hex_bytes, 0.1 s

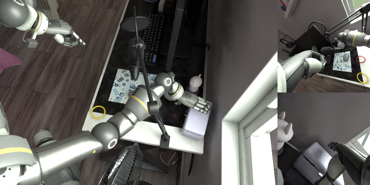R 237 870 447, 26 96 -12, 91 -28 -29, 81, tips 12 -31 89, 18 110 89, 3 111 91, -11 111 87, -26 106 69. L -231 556 508, 0 100 3, -86 2 -50, 0, tips 28 -66 79, 24 -89 104, 4 -34 54, -8 -32 50, -19 -31 46. Camera 957, 0 86 51, 100 0 0

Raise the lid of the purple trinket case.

7FE80183D8127E681100B8008008008008008008008008008008008008008008007BB78488B8547AB8BAFFF800800800800800800800800800800800800800800800
